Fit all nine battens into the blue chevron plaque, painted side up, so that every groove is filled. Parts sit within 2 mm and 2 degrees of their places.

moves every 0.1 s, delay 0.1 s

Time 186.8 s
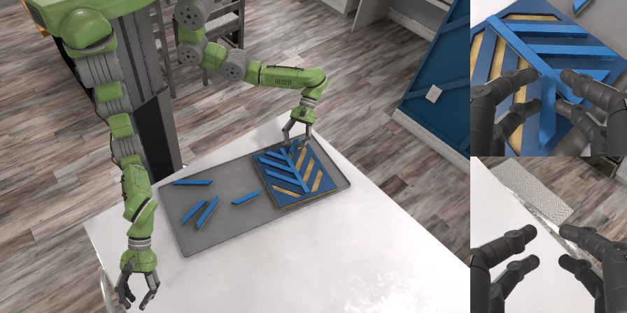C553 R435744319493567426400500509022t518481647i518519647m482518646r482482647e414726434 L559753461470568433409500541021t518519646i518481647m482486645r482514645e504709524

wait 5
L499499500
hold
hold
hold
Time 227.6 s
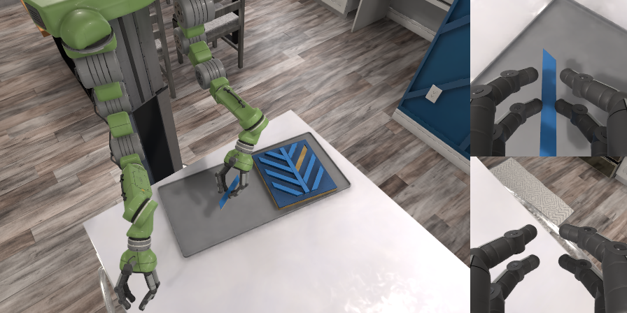C553 R435744319493567426400500509022t518481647i518519647m482518646r482482647e414724435 L500750411466574441413500550021t518519646i518481647m482487645r482514645e481710513

L552501536500498500500
L552500535500498500500
L552500535501498499500
L551500535501498499500
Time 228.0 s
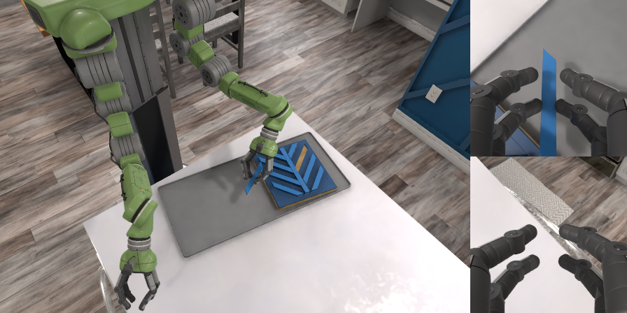C553 R435744319493567426400500509022t518481647i518519647m482518646r482482647e414724435 L524750426468574440412500547021t518519646i518481647m482487645r482514645e488709516

L551500536500498500500
L551499536500498500500
L549499534500498499500
L546499532501498499500
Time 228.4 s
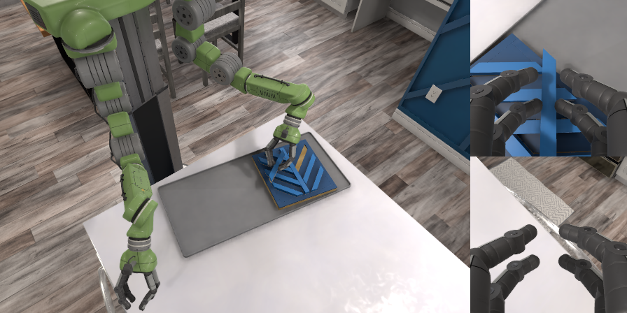C553 R435744319493567426400500509022t518481647i518519647m482518646r482482647e414724435 L543750438469573439411500545021t518519646i518481647m482487645r482514645e495707517

L541500528501498500500
L535500525501498500500
L529501521500498499500
L523502517
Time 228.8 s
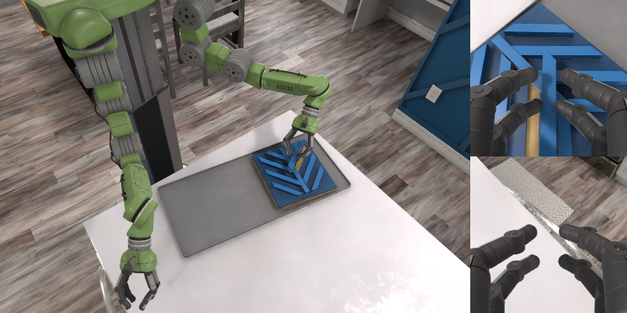C553 R435744319493567426400500509022t518481647i518519647m482518646r482482647e414724435 L562751450471574439410500543021t518519646i518481647m482487645r482514645e508703518

L517504512
L511504508501499500500
L505503505
hold
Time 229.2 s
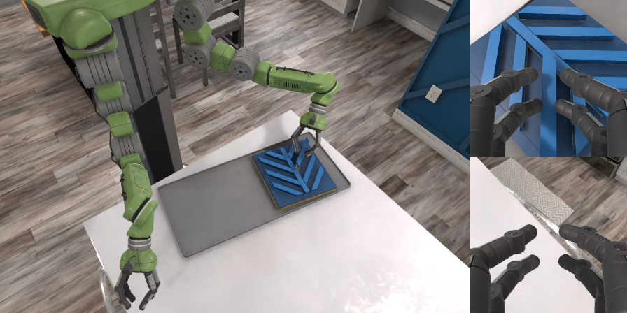C553 R435744319493567426400500509022t518481647i518519647m482518646r482482647e414724435 L567753453471574439409499542021t518519646i518481647m482487645r482514645e513703518

hold
hold
hold
hold
L499499500
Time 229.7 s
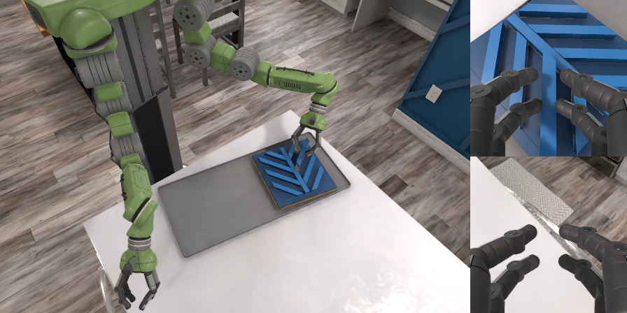C553 R435744319493567426400500509022t518481647i518519647m482518646r482482647e414724435 L567753453472574439409500542021t518519646i518481647m482487645r482514645e512703518

hold
L499499500
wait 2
L499503501
L499508501
L498510500
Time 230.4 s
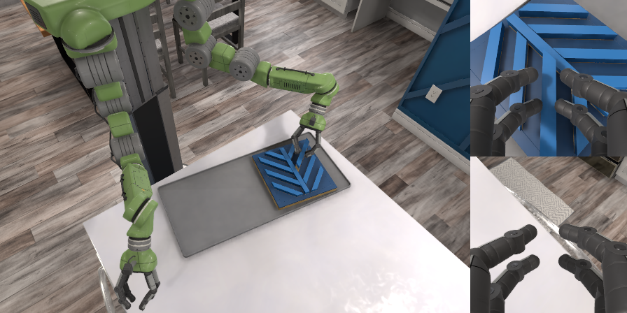C553 R435744319493567426400500509022t518481647i518519647m482518646r482482647e414724435 L567754453472574439409500542021t518519646i518481647m482487645r482514645e512703518

L498509499
L498506499
L499504500
L499503501
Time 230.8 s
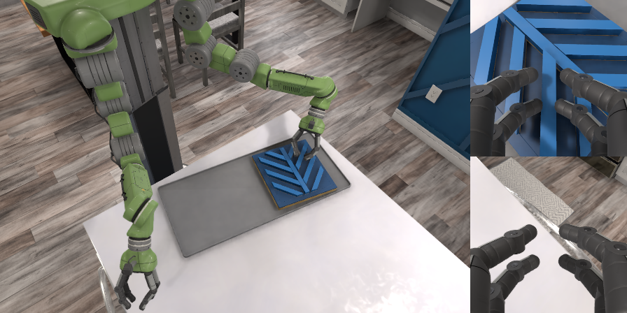C553 R435744319493567426400500509022t518481647i518519647m482518646r482482647e414724435 L567757452472574439409500542021t518519646i518481647m482487645r482514645e512705518

L499503501
L499503501
hold
hold
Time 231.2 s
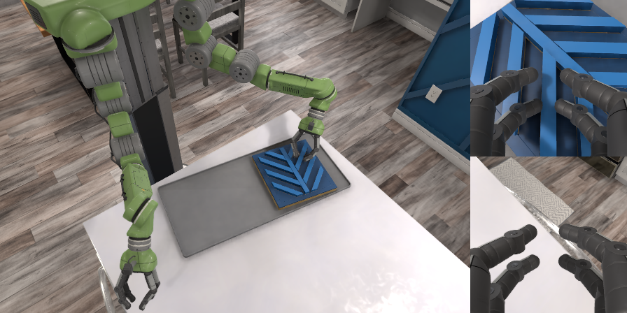C553 R435744319493567426400500509022t518481647i518519647m482518646r482482647e414724435 L567759453472574439409500542021t518519646i518481647m482487645r482514645e512705518

hold
Lm500492500r500505500
Lm500491499r500508500
Lr500510499
Lm500494500r500506500
Lm500500502r500499501
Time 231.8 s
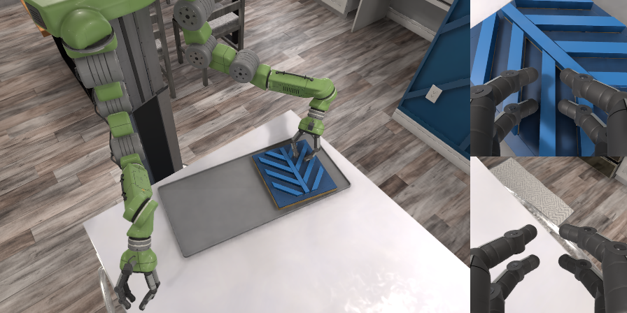C553 R435744319493567426400500509022t518481647i518519647m482518646r482482647e414724435 L567759453472574439409500542021t518519646i518481647m482479644r482522645e512705518

Lm500503502r500496502
hold
Lm500503501r500497501
hold
